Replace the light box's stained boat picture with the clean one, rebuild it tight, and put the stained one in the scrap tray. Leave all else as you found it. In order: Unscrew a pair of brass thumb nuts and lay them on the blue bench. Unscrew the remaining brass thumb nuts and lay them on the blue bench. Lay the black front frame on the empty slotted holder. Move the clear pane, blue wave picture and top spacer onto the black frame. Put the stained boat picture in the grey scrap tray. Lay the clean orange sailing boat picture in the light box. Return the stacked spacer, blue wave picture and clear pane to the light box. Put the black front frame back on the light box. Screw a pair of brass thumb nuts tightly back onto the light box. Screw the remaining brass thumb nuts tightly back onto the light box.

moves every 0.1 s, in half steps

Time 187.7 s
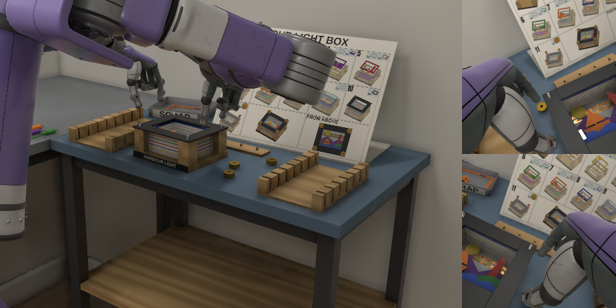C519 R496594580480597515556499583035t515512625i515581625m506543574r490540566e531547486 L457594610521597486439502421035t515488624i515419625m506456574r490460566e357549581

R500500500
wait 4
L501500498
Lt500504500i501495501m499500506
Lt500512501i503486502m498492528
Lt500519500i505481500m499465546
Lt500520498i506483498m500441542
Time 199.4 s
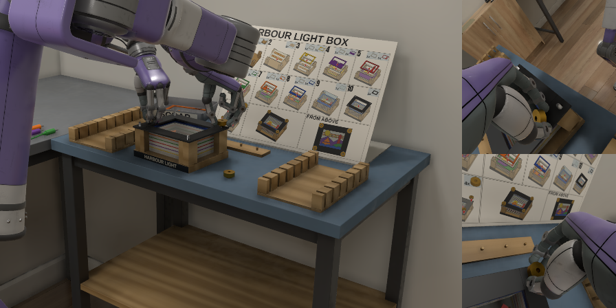C519 R500600596500600499598500522016t515530624i524561625m506561625r490543556e503545520 L458601599500600500445500583015t515470624i523442625m506438626r490457556e384544588

L500506500t500497499m500502499
Lt500501500i500499500m500499500
Lt500501500m500499500
Lt500502500i500497500m500498500
Lt500502500i500496500m500498500
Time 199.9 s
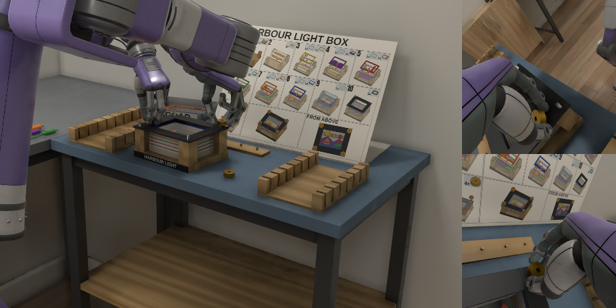C519 R500600596500600499598500522016t515530624i524561625m506561625r490543556e503545520 L458601599500600500445500583019t515472624i523440625m506435626r490457556e384544588

Lt500506500i500491500m500493499r500501502
Lt500506500i500487500m500493499r500501505
Lt500504500i500487500r500503506
Li500490501m500498500r500502506
Li501493501r500501505
